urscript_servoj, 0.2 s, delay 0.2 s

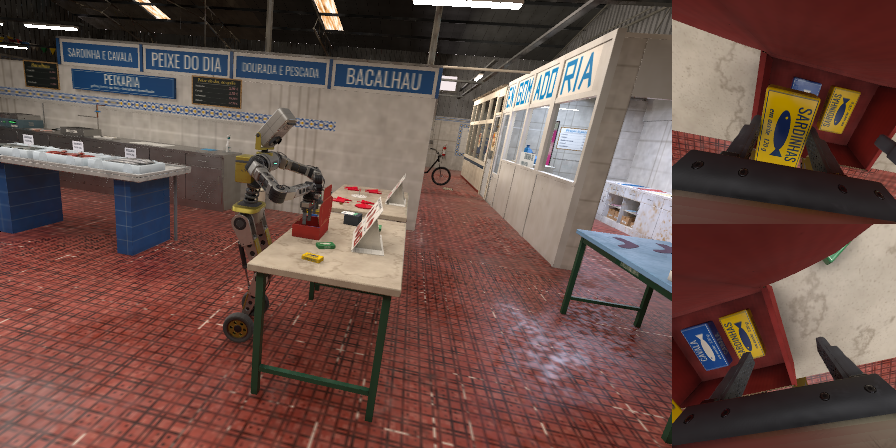R joints 60 46 -74 117 69 -94 76, 370 -162 116, 0 0 -100, -14 -99 0, 86. L joints 73 23 -85 104 75 -92 74, 389 43 135, 0 0 -100, -9 -100 0, 59. Torso joints 445. Base. Camera 711 -2341 711, -7 96 -26, 99 10 10
servoj([1.0428, 0.7967, -1.2863, 2.0504, 1.1975, -1.6422, 1.3264]) # right
rq_move(55) # right
servoj([1.2706, 0.4083, -1.4766, 1.8171, 1.3014, -1.6129, 1.2960]) # left
rq_move(117) # left
set_torso([0.445])
set_base([0.000, 0.000, 0.0000])

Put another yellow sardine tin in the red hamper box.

servoj([0.9948, 1.0847, -1.2269, 2.0380, 1.2581, -1.5364, 1.1054]) # right
rq_move(45) # right
servoj([1.2838, 0.2903, -1.4829, 1.7123, 1.3013, -1.6098, 1.3087]) # left
rq_move(141) # left
set_base([0.000, 0.000, 0.0001])
